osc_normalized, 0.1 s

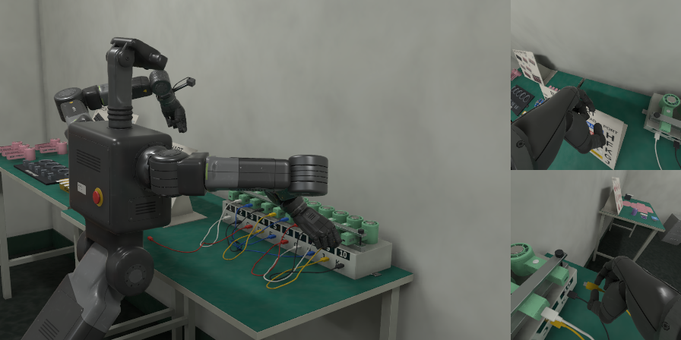R 495 -300 105, 44 0 -90, 4 -100 2, 2, tips 18 34 106, 19 57 108, 7 45 65, -10 42 58, -22 41 53. L 473 427 321, 14 -26 -96, -65 -75 10, 13, tips 17 -27 107, 17 -67 108, 7 -43 74, -10 -40 66, -22 -40 59. Base. Camera -778 -1542 776, 61 76 -25, 78 -62 1

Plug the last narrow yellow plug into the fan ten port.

[0.047, 0.005, -0.006, -0.005, -0.006, -0.014, 1.00, 0.000, 0.000, 0.000, 0.000, 0.000, 0.000, 0.000, 0.000, 0.000, 0.003, 0.003, -0.006, 0.000, 0.000, 0.000, 0.000, 0.000, 0.000, 0.000, 0.000, 0.000, 0.72, 0.000, 0.000, 0.000, 0.000, 0.000, 0.000, 0.000, 0.000, 0.000, 0.000, 0.000, 0.000, 0.000, 0.000, 0.000, 0.000, 0.000, 0.000]
